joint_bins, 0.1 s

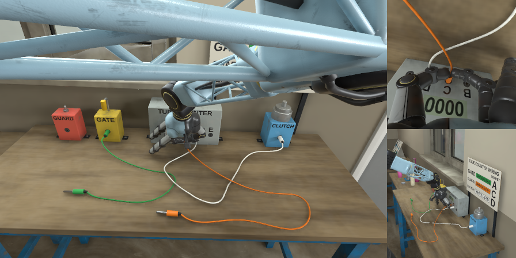R joints 30 94 60 101 -123 43 -50, 752 230 843, 35 26 -90, -73 68 -8, 0, tips 0 -15 156, 30 118 163, 0 8 159, -30 117 164. Torso joints 737. Base. Camera 237 -230 1342, 65 53 -54, 65 -76 4

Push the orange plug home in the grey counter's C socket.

128 128 128 128 128 128 128 1 128 128 128 128 128 128 128 128 128 128 128 128 128 128 128 128
